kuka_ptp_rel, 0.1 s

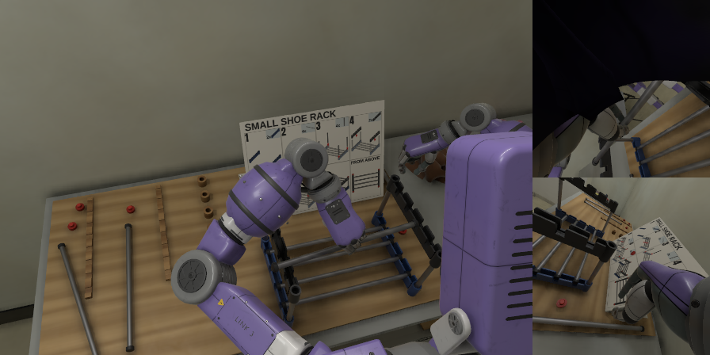R joints 106 51 -64 75 105 -78 -49, 583 -243 167, 0 0 -100, 34 94 -1, 11, tips 15 28 124, 15 65 126, 7 43 74, -10 40 66. L joints 108 37 -56 107 133 -102 -99, 365 56 269, 4 -43 -90, 99 11 -1, 0, tips 15 -38 124, 16 -60 125, 7 -45 63, -10 -43 55. Torso joints 388. Base. Camera 18 352 982, 60 -19 -77, -26 -96 3

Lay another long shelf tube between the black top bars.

R: GRIP(10.6)
L: PTP_REL {A1 -0.97, A2 -1.45, A3 -0.54, A4 0.56, A5 -1.12, A6 0.69, A7 -0.83}
